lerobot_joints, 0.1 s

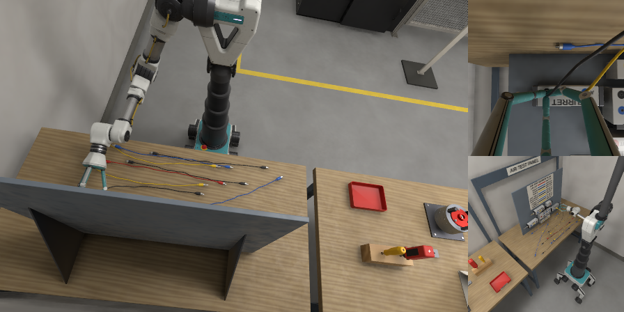R joints 0 23 3 95 26 -20 -63, 685 -435 918, 97 1 -25, 12 87 49, 3, tips 0 -6 199, 8 4 196, -7 4 196. Torso joints 456. Base. Camera 911 23 1964, -45 7 -89, -10 99 13
{"j1.pos": -0.3, "j2.pos": 22.6, "j3.pos": 2.8, "j4.pos": 95.3, "j5.pos": 25.5, "j6.pos": -19.8, "j7.pos": -63.0, "grip.pos": 2, "thumb_x.pos": 0.0, "thumb_y.pos": -6.3, "thumb_z.pos": 198.9, "index_x.pos": 8.3, "index_y.pos": 4.0, "index_z.pos": 196.3, "middle_x.pos": -6.8, "middle_y.pos": 4.1, "middle_z.pos": 195.5, "t1.pos": 456.4, "forward.pos": 0.0, "left.pos": 0.0, "turn_left.pos": 0.0}

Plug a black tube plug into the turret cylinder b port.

{"j1.pos": 0.6, "j2.pos": 22.7, "j3.pos": 2.5, "j4.pos": 94.4, "j5.pos": 25.7, "j6.pos": -19.6, "j7.pos": -63.1, "grip.pos": 3, "thumb_x.pos": 0.0, "thumb_y.pos": 5.9, "thumb_z.pos": 194.3, "index_x.pos": -9.4, "index_y.pos": -4.5, "index_z.pos": 188.8, "middle_x.pos": 8.7, "middle_y.pos": -4.9, "middle_z.pos": 188.8, "t1.pos": 456.3, "forward.pos": 0.3, "left.pos": 0.0, "turn_left.pos": 0.0}
